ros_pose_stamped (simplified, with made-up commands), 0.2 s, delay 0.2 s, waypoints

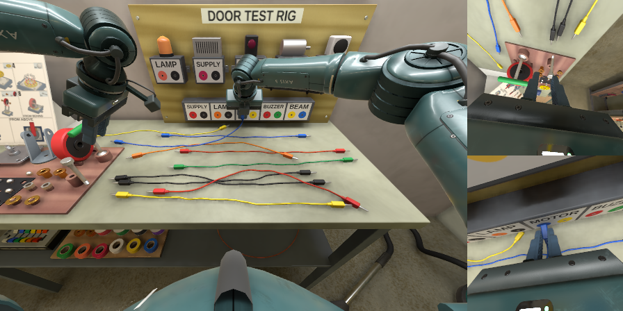R 665 -35 73, 57 -1 -82, 0 -100 1, 11. L 412 308 147, 0 57 -82, -100 0 0, 24. Base. Head 0 40. Camera 110 -1 336, 77 0 -64, 0 -100 0
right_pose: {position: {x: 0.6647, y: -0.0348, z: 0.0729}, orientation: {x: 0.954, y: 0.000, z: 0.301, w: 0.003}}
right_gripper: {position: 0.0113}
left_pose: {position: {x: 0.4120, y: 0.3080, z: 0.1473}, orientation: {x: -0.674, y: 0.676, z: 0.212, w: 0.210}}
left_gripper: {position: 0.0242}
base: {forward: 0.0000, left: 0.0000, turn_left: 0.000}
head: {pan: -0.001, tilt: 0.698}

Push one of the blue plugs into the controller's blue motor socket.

right_pose: {position: {x: 0.6643, y: -0.0343, z: 0.0737}, orientation: {x: 0.954, y: -0.002, z: 0.301, w: -0.001}}
right_gripper: {position: 0.0224}
left_pose: {position: {x: 0.4152, y: 0.3079, z: 0.1449}, orientation: {x: -0.674, y: 0.676, z: 0.213, w: 0.208}}
base: {forward: 0.0008, left: 0.0001, turn_left: 0.001}
head: {pan: -0.003, tilt: 0.697}
